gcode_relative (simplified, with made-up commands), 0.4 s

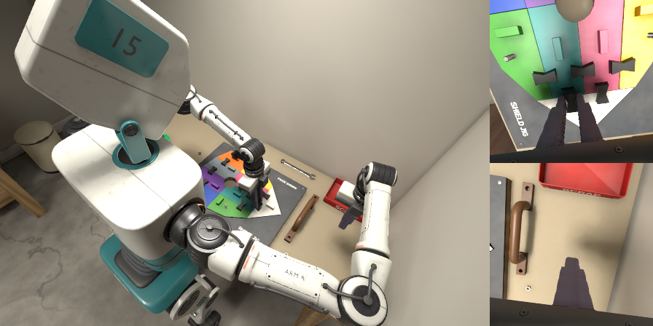R 429 -460 138, 0 0 -100, 7 -100 0, 0. L 357 -170 56, 1 -17 -99, 100 6 0, 18. Base. Camera -92 -421 882, 52 38 -76, 63 -78 5

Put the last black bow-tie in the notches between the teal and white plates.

T1 G91 G1 X0.0 Y0.0 Z0.0 A0.0 B0.0 C0.0 S0.2
T2 G91 G1 X-2.1 Y-0.1 Z-2.3 A0.0 B0.0 C-0.5 S0.0
